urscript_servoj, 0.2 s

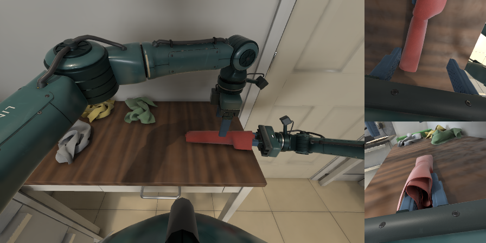R joints 83 61 -124 85 22 61 45, 466 -207 880, 18 98 -6, 98 -18 -1, 19. L joints 101 -9 -94 66 102 -90 -21, 450 -123 970, 2 0 -100, -100 9 -1, 79. Torso joints 343. Base. Head 0 42. Camera 113 0 1277, 74 0 -67, 0 -100 0
servoj([1.4525, 1.0574, -2.1723, 1.4803, 0.3884, 1.0720, 0.7894]) # right
rq_move(212) # right
servoj([1.7678, -0.1578, -1.6345, 1.1485, 1.7722, -1.5622, -0.3605]) # left
rq_move(71) # left
set_torso([0.343])
set_base([0.000, 0.000, 0.0000])
set_head([0.0002, 0.7318])

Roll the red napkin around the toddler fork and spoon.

servoj([1.4516, 1.0572, -2.1719, 1.4791, 0.3891, 1.0735, 0.7889]) # right
rq_move(225) # right
servoj([1.7536, -0.1776, -1.6403, 1.1163, 1.7624, -1.5561, -0.3864]) # left
